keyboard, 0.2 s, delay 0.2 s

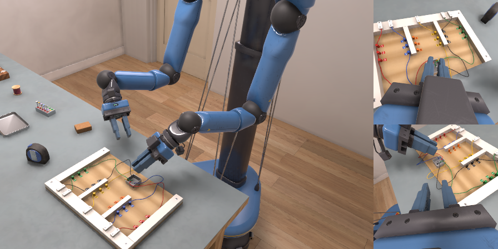R -186 724 936, 36 57 -74, -90 0 -44, 29. L -118 743 793, -73 61 -31, -39 1 92, 13. Camera 821, 3 58 81, 100 -6 0

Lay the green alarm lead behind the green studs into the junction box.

R> z65 L> d29 r16 s1 z55
